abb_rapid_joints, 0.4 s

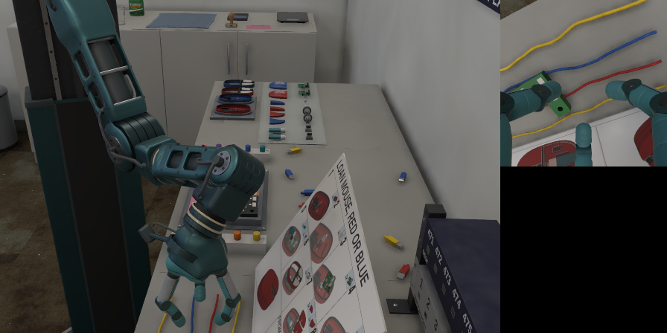R joints -26 26 81 -42 -110 -93, 491 124 77, -1 0 -100, -26 97 0, 54, tips 0 -35 152, 30 17 152, -31 18 152. Torso joints 724. Base. Camera 1135 -20 687, -83 29 -47, 33 94 0
MoveAbsJ [-25.9,25.6,80.9,-42.0,-110.2,-93.0], vmax, fine, tool0;
g_MoveTo 53.6;
Set_thumb [0.0,-35.1,152.4];
Set_index [30.2,17.4,152.2];
Set_middle [-30.6,17.7,152.3];
Set_torso [724.5];
Set_base [0.0,0.0,0.0];

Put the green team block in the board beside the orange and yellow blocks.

MoveAbsJ [-18.8,33.3,64.2,-40.1,-107.1,-81.1], vmax, fine, tool0;
g_MoveTo 53.5;
Set_index [30.4,17.3,152.2];
Set_middle [-30.7,17.8,152.2];
Set_base [-0.2,0.0,0.0];
